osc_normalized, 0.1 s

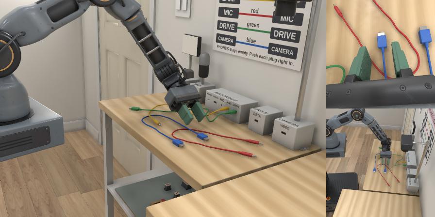R 533 -248 854, -10 -80 -59, -99 13 0, 38. Base. Camera -178 -873 1207, 64 69 -33, 74 -67 3

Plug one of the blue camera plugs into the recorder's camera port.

[-0.011, -0.051, -0.045, 0.023, 0.001, -0.022, 0.26, 0.000, 0.000, 0.000]
